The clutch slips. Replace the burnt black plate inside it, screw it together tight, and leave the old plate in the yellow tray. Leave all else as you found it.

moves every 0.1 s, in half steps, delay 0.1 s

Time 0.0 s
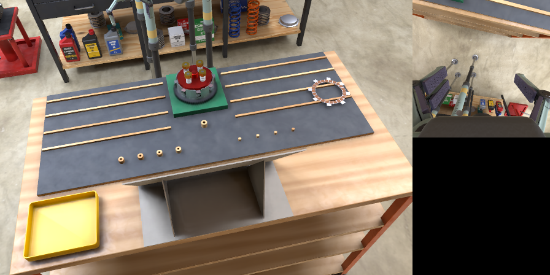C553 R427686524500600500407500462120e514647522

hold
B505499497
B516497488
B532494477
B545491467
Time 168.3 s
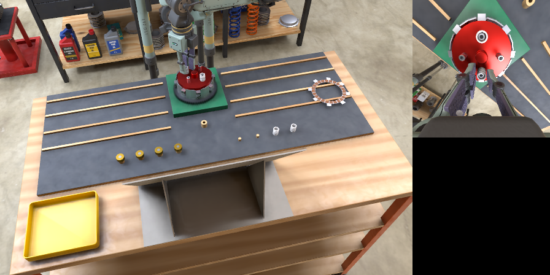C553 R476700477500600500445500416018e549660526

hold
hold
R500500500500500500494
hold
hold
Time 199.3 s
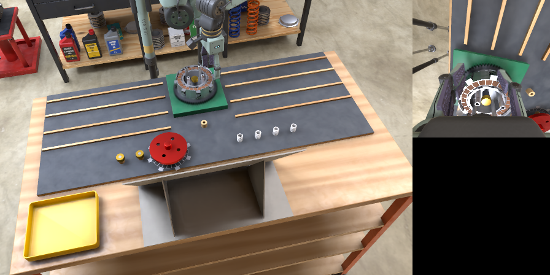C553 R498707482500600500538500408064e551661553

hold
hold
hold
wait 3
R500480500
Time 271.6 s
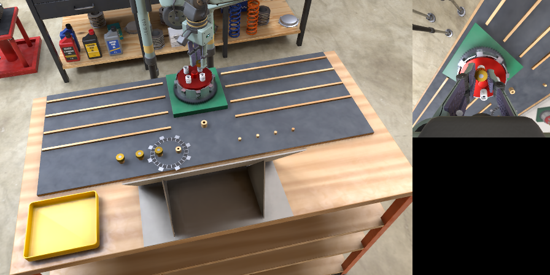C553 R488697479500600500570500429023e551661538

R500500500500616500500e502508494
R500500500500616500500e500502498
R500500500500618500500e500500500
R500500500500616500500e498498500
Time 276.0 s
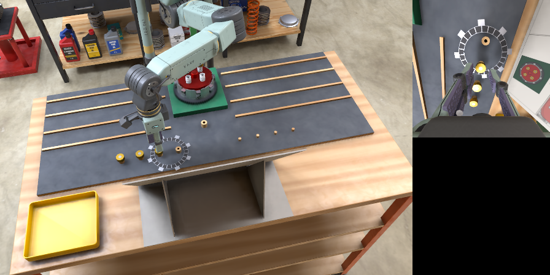C553 R456712405500600500537500407031e512660475

R500514500
R500524502
R500530502
R500524502
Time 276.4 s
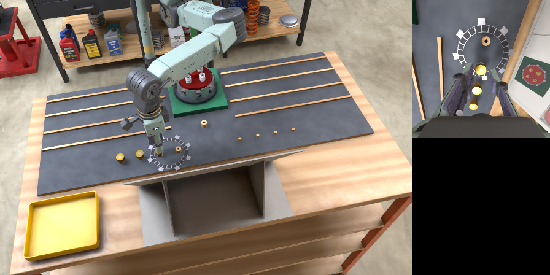C553 R456716405500600500537500407031e513662475

R498522500
R498518500
R500516500
R502514500
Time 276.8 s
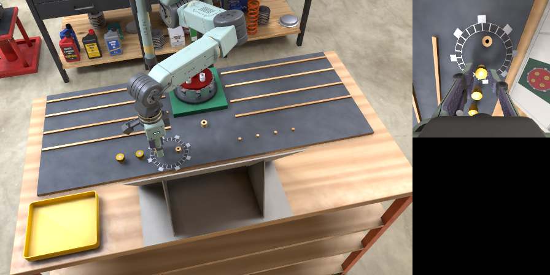C553 R456720405500600500537500407031e513664475

R500510500
hold
hold
R500498500500500500481
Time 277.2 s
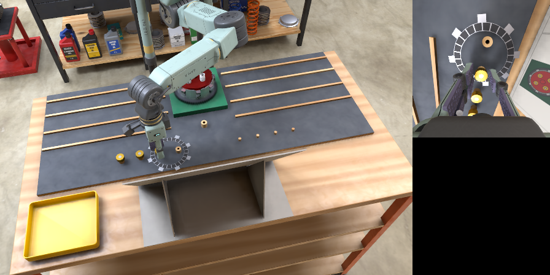C553 R456721405500600500537500407031e513664475

hold
hold
hold
hold
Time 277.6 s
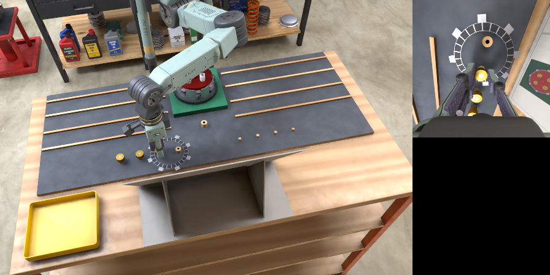C553 R456721405500600500537500407023e513664475

hold
hold
hold
R500482500
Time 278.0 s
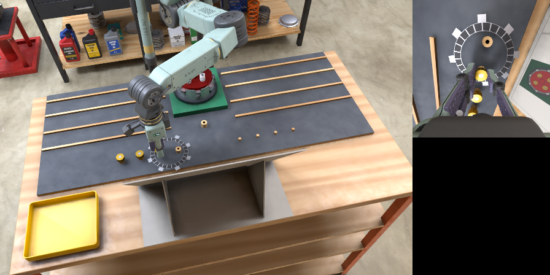C553 R456721405500600500537500407022e513664475

R500462502
R504446510
R508442520500494500500
R513452532500462498500
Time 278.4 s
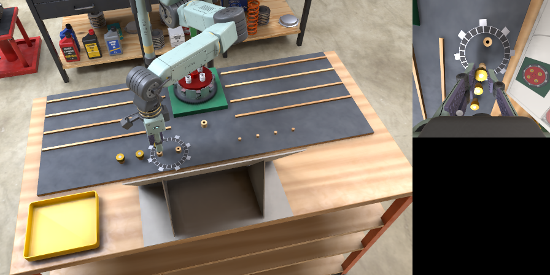C553 R456711407500600500538500408022e514660477

R515464542502426500500e527482527
R521468556502402500500e539484537
R529464569502394500500e547490543
R530460575500394500500e545480553
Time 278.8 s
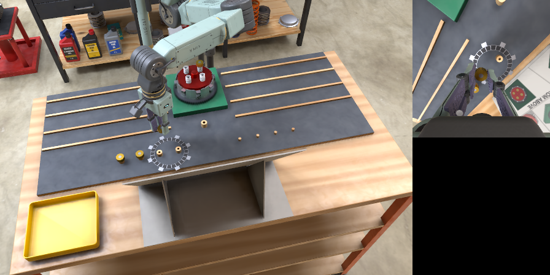C553 R461703419500600500586500448022e521655485

R528460577502394500500e545486553
R528458579502392500500e541484555
R528460577502390500500e539490553
R529462571502392500500e533482555
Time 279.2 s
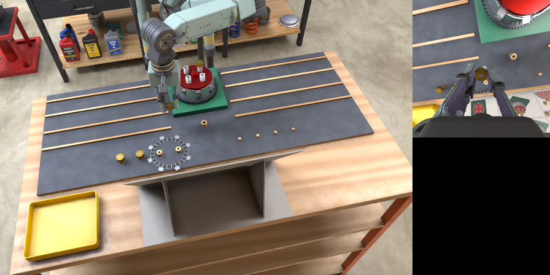C553 R467695435500600499597500523022e530652497

R527466565502394500500e529486551
R523468562502396500500e527492547
R525472563502398502500e525490553
R529470573502400502500e529490563
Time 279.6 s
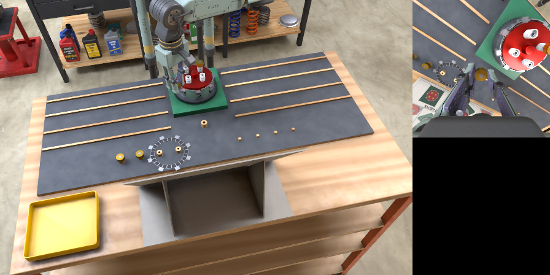C553 R472688448500600499555500583022e536649508

R530472581502404500500e529488573
R527480571502412500500e518478576
R521494552502422500500e509472572
R511516530502454500500
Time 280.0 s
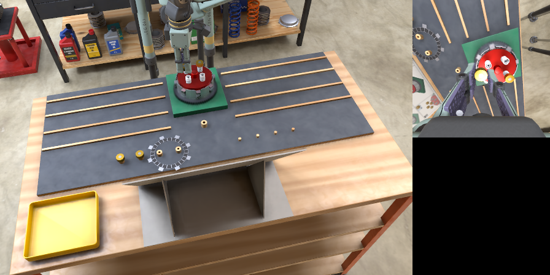C553 R478684463500600499495501600022e540645524

R506534518502482500500
R504540508
R502534502
R500526500
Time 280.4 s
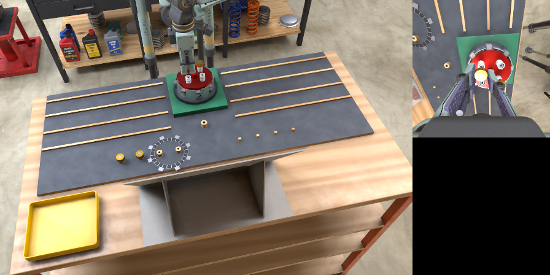C553 R478691465500600500486500599022e542647527

R500522500
R500520500
R500518500
hold
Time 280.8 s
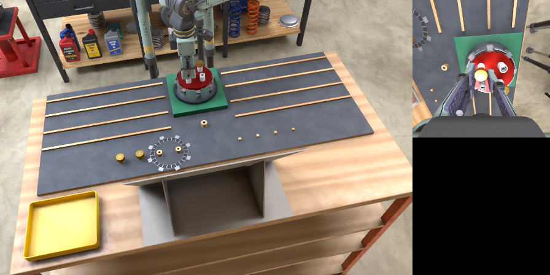C553 R478695465500600500487500599022e543648527

R500504500
hold
hold
R500502498500550500500e514536478
R500502500500600500500
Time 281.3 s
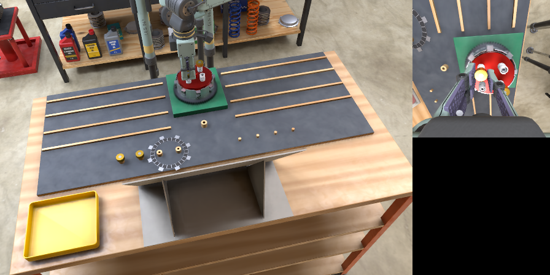C553 R478696465500600500499500600022e544650525

R500502500500622500500
R500502500500622500500e511546472
R500502500500624500500e504526484
R500502500500624500500e502508496
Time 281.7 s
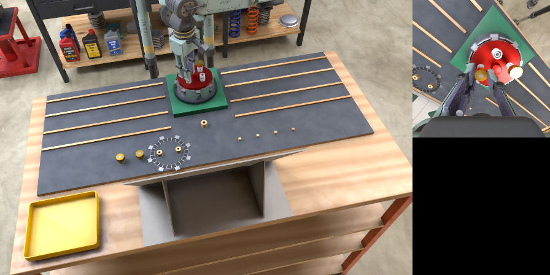C553 R478696465500600500569500572022e546659519

R500502500500624500500e502508496
R500502500500628500500e500502500
R500502500500626500500e500496504
R500502500500622500500e500502500
